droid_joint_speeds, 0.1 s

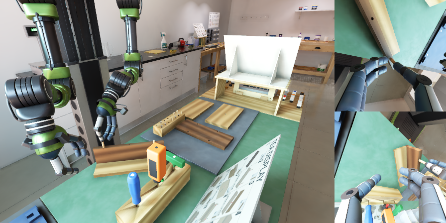R joints 31 5 109 3 -91 -153, 462 -388 156, -3 40 -92, -60 73 34, 39, tips 0 -29 146, 12 28 147, -12 27 147. L joints -51 5 97 27 -45 150, 385 -243 129, 11 -36 -93, 28 -88 37, 12, tips 0 15 145, 12 -14 146, -12 -14 146. Torso joints 727. Base. Camera 932 -538 534, -55 70 -46, 79 61 -1

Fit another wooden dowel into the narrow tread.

[0.00, 0.00, 0.00, 0.00, 0.00, 0.00, 0.69, 0.000, 0.000, 0.000, 0.000, 0.000, 0.000, 0.000, 0.000, 0.000, 0.00, 0.00, -0.13, 0.07, 0.12, -0.09, 0.90, 0.000, 0.000, 0.000, 0.000, 0.000, 0.000, 0.000, 0.000, 0.000, 0.000, 0.000, 0.000, 0.00]
